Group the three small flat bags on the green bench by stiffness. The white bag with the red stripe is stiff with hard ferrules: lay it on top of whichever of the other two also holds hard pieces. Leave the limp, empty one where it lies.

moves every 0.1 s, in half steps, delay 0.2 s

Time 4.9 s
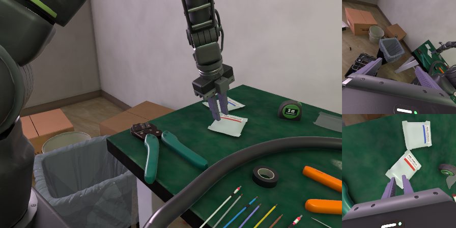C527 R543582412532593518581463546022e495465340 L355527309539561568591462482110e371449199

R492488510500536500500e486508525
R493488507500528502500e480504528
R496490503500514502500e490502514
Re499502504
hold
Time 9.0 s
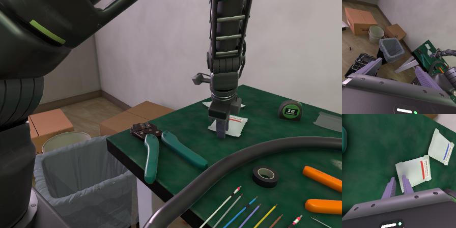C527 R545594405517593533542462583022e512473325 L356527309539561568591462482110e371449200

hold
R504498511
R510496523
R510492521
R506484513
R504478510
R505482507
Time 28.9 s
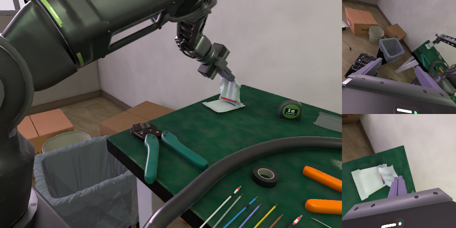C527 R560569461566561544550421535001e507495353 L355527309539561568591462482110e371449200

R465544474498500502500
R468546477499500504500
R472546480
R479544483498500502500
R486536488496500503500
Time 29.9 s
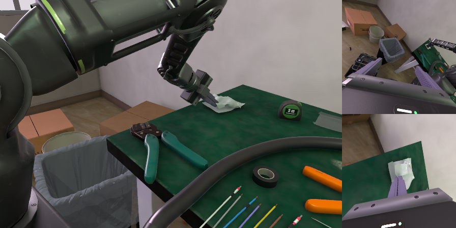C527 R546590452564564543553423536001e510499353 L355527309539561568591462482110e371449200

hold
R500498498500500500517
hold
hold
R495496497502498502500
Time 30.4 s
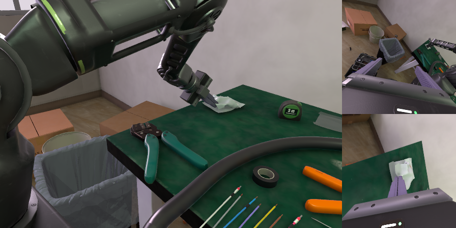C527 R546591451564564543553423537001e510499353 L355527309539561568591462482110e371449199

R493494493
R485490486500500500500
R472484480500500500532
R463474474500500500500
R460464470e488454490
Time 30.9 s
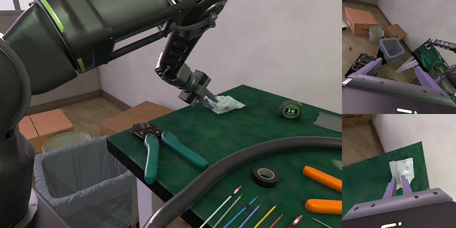C527 R544590450563564544553424536018e510498351 L356527309539561568591462482110e371449200

R461452472
R463442472
R470438477
R477440482
R483452487
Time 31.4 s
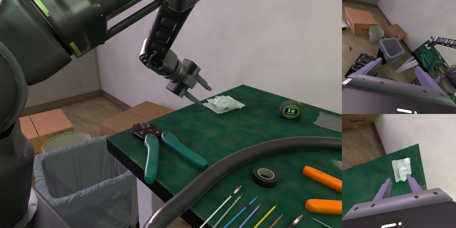C527 R533577442563564544553423536050e507484347 L355527309539561568591462482110e371449200

R490468492
R495482497
hold
hold
hold
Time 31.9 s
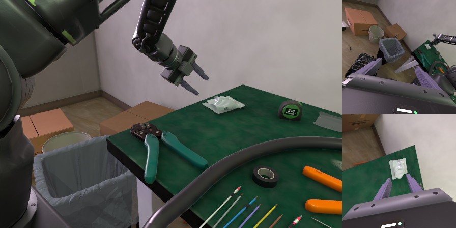C527 R530568440563564544553424536050e504475343 L355527309539561568591462482110e371449200

hold
hold
hold
hold
hold
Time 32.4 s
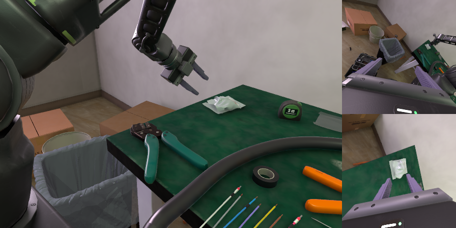C527 R530568440563564544553424537050e504475343 L355527309539561568591462482110e371449200

hold
hold
hold
hold
hold
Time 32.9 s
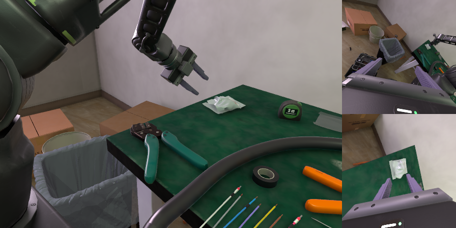C527 R530568440563564544553424537050e504475343 L355527309539561568591462482110e371449200

done
